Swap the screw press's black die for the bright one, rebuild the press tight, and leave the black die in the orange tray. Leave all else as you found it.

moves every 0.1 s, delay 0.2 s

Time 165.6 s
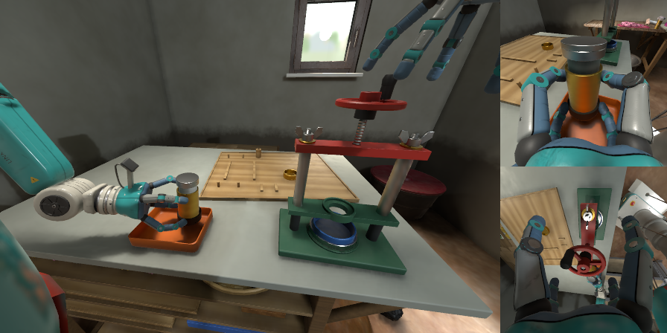C526 R561496322488598517417500444126t500427623i572500623m500572623r427500623e588450244 L462564335595522520530431434065t500537622i536500622m500458623r458500623e386484325 E539526

L499507499i453497473m496554463r555497463
L500504499i454497473m496554463r555497463
L500501499i454497473m496554463r555497463
Lt500467486i454497473m496554463r555497463
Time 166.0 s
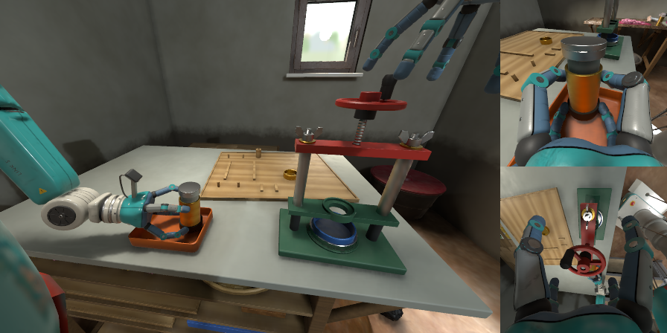C526 R561496322488598517417500444126t500427623i572500623m500572623r427500623e588450244 L462568335595522520530431434065t500537622i536500622m500458623r458500623e387487325 E539526

Li454496473m495554463r555497463
Li454496473m495554463r555497463
Li454496474m495554463r555497463
Li454496474m495554463r555497463
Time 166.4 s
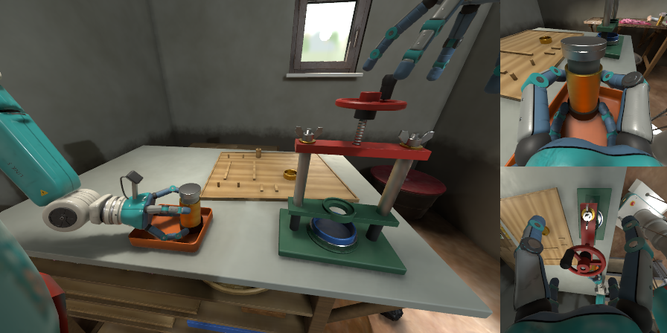C526 R561496322488598517417500444126t500427623i572500623m500572623r427500623e589450244 L463569335595522520530431434065t500537622i536500622m500458623r458500623e388488326 E539526

L500499499t500474491i463498483m498547476r546498476
Lt500491498i486499497m498518496r518499496
Lt500501500i501500500m500499500r499500500
Lt500502500i502500500m500498500r498500500
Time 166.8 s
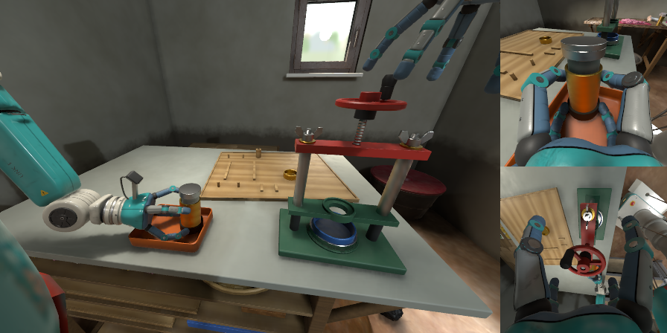C526 R561496322488598517417500444126t500427623i572500623m500572623r427500623e589450244 L463569335596522520530431434066t500537622i537500622m500458623r458500623e388488326 E539526

Lt500502500i502500500m500497500r497500500
Lt500503500i503500500m500497500r497500500
L499498500t500508500i509500500m500494500r494500500
Lt500509501i510500500r495500500
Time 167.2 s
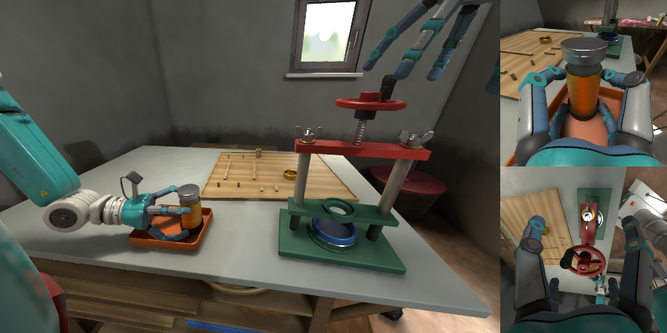C526 R561496322488598517417500444126t500427623i572500623m500572623r427500623e589450244 L463569335596522520529431434073t500541622i541500623m500454623r454500623e388488326 E539526

Li507500500m500499500r499500500
Lt500502501i502500501
hold
Lt500499500i499500500
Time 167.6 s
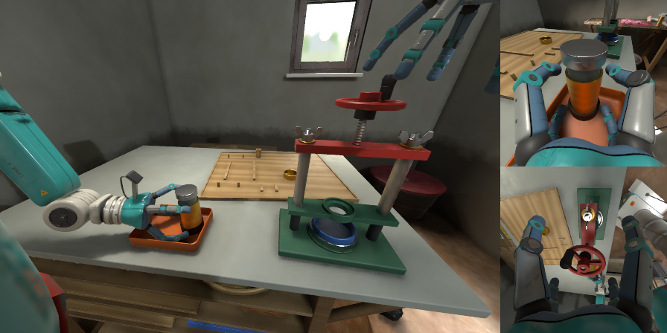C526 R561496322488598517417500444126t500427623i572500623m500572623r427500623e588450244 L462569335596522520529431434085t500549623i549500623m500450623r450500623e388488326 E539526

L500498499
hold
L500497499
L499494500501500497500
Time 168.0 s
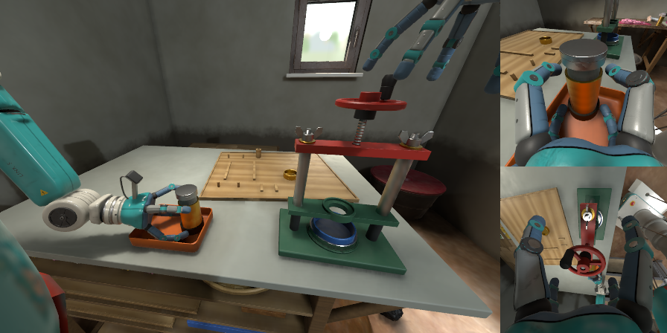C526 R561496322488598517417500444126t500427623i572500623m500572623r427500623e588450244 L463569335596522520530431434084t500548623i548500623m500451623r451500623e388488326 E539526

L499491500501500494500
L500490499502500492500
L500490499503500491500
L500494500502500493500
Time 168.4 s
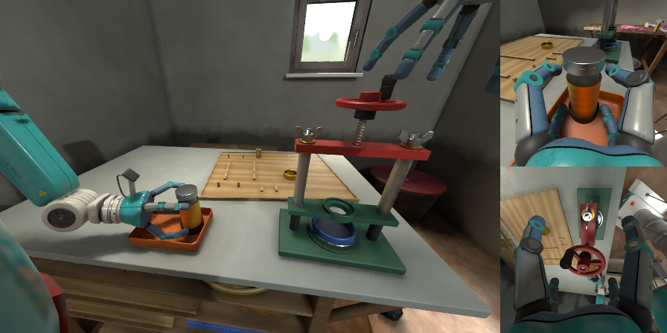C526 R561496322488598517417500444126t500427623i572500623m500572623r427500623e589450244 L462566335597516520525430433084t500548623i548500623m500451623r451500623e387488325 E539526

hold
L500499499
hold
hold
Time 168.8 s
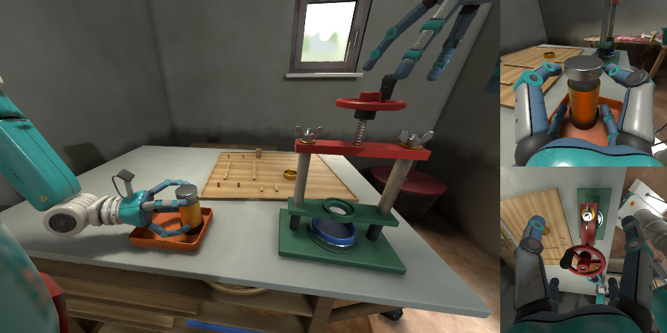C526 R561496322488598517417500444126t500427623i572500623m500572623r427500623e588450244 L463564335598508520520430431084t500548623i548500623m500451623r451500623e388491325 E539526

hold
L500499500
hold
L500499500
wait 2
L501499500t500497500i494500500m500505500r505500500
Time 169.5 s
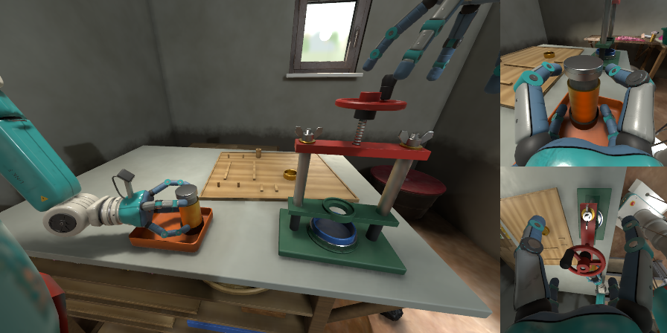C526 R561496322488598517417500444126t500427623i572500623m500572623r427500623e589450244 L463564335598508520520430431084t500548623i548500623m500451623r451500623e388491325 E539526

Lt500486498i478500497m500521497r521500497
Lt500494500i493500500m500506500r506500500
L500499499t500489500i491500500m500509500r509500500
Lt500489501i500500502m500499501r498500501
Lt500489500i501500500
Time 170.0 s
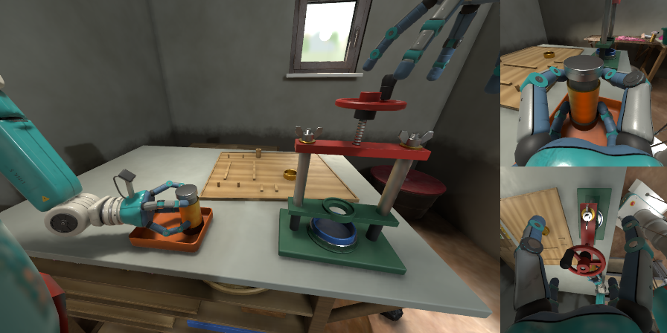C526 R561496322488598517417500444126t500427623i572500623m500572623r427500623e588450244 L463564335598508520520430431064t500539622i536500622m500461623r461500623e388491325 E539526

Lt500491497i482500495m500520495r520500495
Lt500477488i460500479m500542480r543500480
Lt500464477i448500461m500554461r553500463
Lt500464477m500553460r553500462
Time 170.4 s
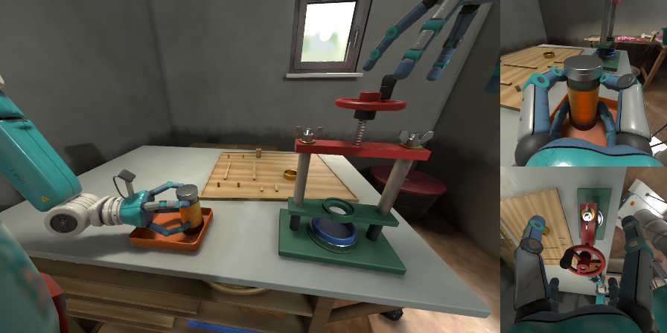C526 R561496322488598517417500444126t500427623i572500623m500572623r427500623e589450244 L463564335598508520520430431057t500532623i536500623m500462623r462500623e388491325 E539526

L500496499t500465478
L500492500i451500463m500553461
L500485500500501500500
L500481500t500466479
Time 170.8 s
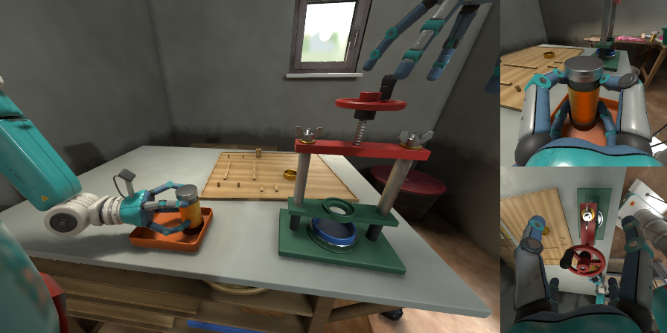C526 R561496322488598517417500444126t500427623i572500623m500572623r427500623e589450244 L463564335598509520521430432054t500531621i532500622m500463623r463500623e387490325 E539526

L500485499
hold
R499499499
hold
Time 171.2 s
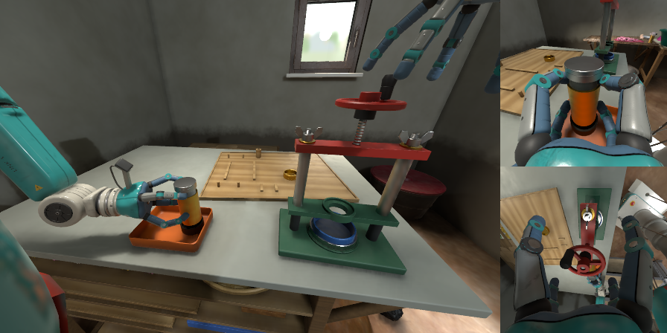C526 R561496322488598517417500444126t500427623i572500623m500572623r427500623e588450244 L463558335598509519520430432054t500531621i532500622m500463623r463500623e386485325 E539526

hold
L502491501
L505484504500499500500i452499463m500552461r553499461
L514482511500497500500i452499463r553499461
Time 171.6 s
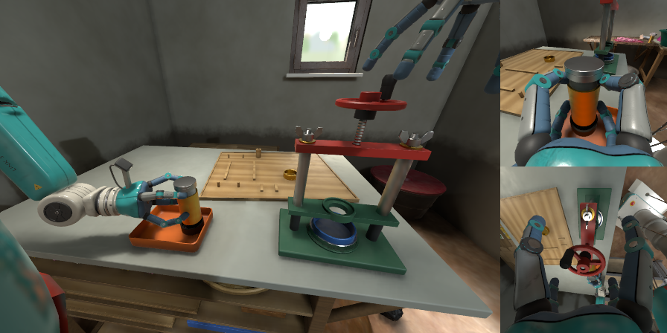C526 R561496322488598517417500444126t500427623i572500623m500572623r427500623e589450244 L463557335598509519520430432054t500531621i532500622m500463623r463500623e386484325 E539526

L522484518499495501500i452499463r553499461e506492506
L529486524499494502500i452498463r553499461e510495509
L533488526499494502500i452498463r553498462
L535491527499493502500i452498463r553498462
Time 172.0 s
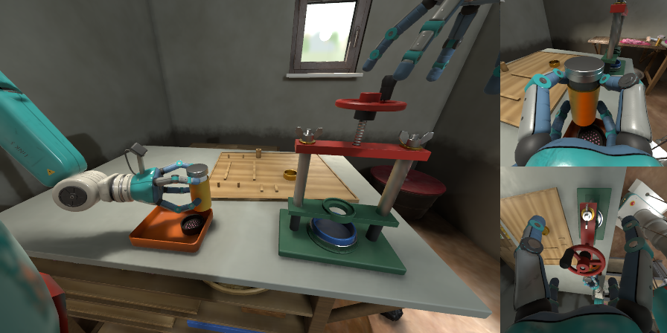C526 R561497322488598517417500444126t500427623i572500623m500572623r427500623e589450244 L472552343596511526526430434054t500531621i532500622m500463623r463500623e388481327 E539526

L536494528499493502500i452498463r553498462
L537498530499493502500t500466480i452498463r553498461
L538500531499492502500i452498463r553498461
L538500531499492502500i452498463r553498461
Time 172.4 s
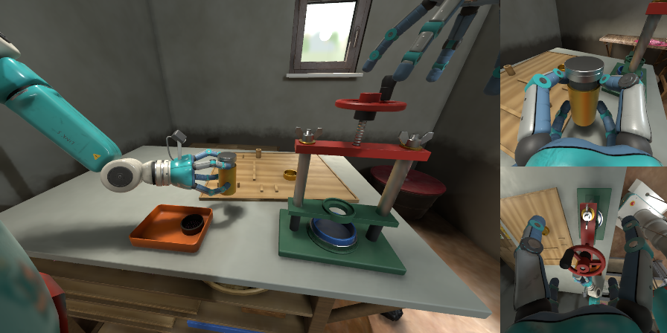C526 R561497322488598517417500444126t500427623i572500623m500572623r427500623e589450244 L489550356592515535535429438054t500531621i532500622m500463623r463500623e395485331 E539526

L537499530499493502500i452498463r553498461e528513514
L537498530499493502500i452498463r553498461
L537496530499492502500i452498463r553498461
L537494530499492502500i452498463r553498461
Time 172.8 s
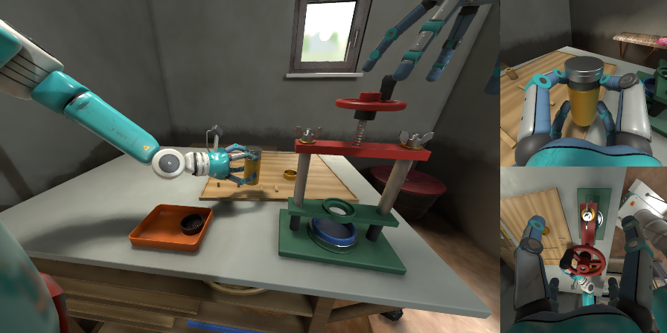C526 R561497322488598517417500444126t500427623i572500623m500572623r427500623e589450244 L506550369587518545543429444054t500531621i532500622m500463623r463500623e406491337 E539526

L538494531500492503500i452497463r553498461
L538496531500493503500i452497463r553498461
L537499530499493502500i452497463r553497461
L534503528499493502500i452497463r553497461e544506506
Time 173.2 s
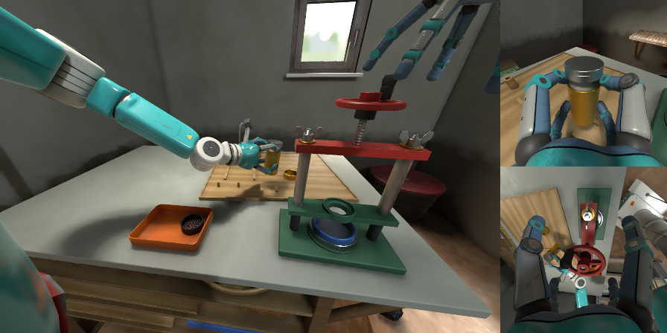C526 R561496322488598517417500444126t500427623i572500623m500572623r427500623e589450244 L521549382582522553551430450054t500531621i532500622m500463623r463500623e417494340 E539526

L532505526499493502500i452497463r553497461
L528508524500494502500i452497463m500552460r553497461
L523510520500495501500i452497463r553497461
L514509512500496501500i452497463r553497461
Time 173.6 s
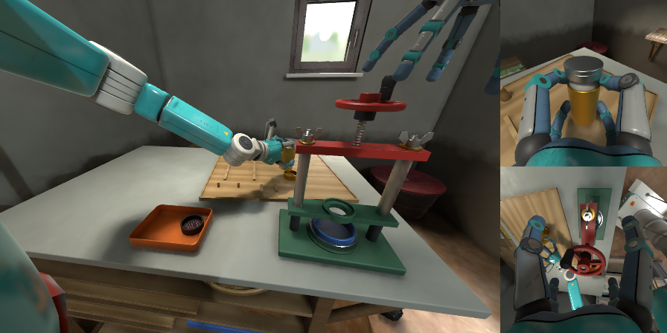C526 R561497322488598517417500444126t500427623i572500623m500572623r427500623e588450244 L536552394576525560558431457054t500531621i532500622m500463623r463500623e436498343 E539526

L505505505i452497463r553497461
L500502501t500467481i452497463r553497461
Li452497463r553497461
Li452497463r553497461
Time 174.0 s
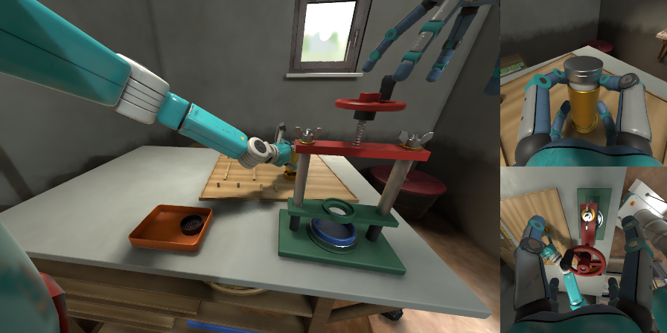C526 R561497322488598517417500444126t500427623i572500623m500572623r427500623e589450244 L542557399573527564561431460054t500531621i532500622m500463623r463500623e447502341 E539526

Li452497463r553497461
Li452497463r553497461
Li452497463r553497461
L499496499i452497463r553497461
Li452497463r553497461
L499496499i452497463r553497461
Li452497463r553497461
